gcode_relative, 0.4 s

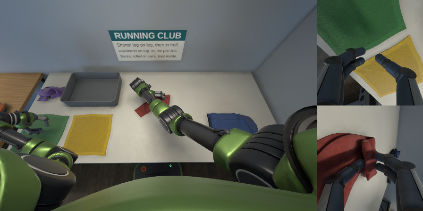R 584 -91 839, -7 -88 -47, -4 -47 88, 19, tips 0 -19 146, 12 17 147, -12 17 147. L 407 636 928, 0 0 -100, 72 -69 0, 20, tips 0 19 145, 12 -18 147, -12 -18 147. Base. Camera 99 -4 1619, 48 -6 -88, -11 -99 0

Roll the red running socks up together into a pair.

T1 G91 G1 X-0.4 Y-1.2 Z3.9 A0.0 B0.0 C0.0 S34.6
T1 M100 (thumb) 0.0 -4.3 -0.2
T1 M100 (index) 0.0 3.0 -0.3
T1 M100 (middle) 0.0 2.9 -0.3
T2 G91 G1 X0.0 Y0.0 Z0.0 A0.0 B0.0 C0.0 S19.8
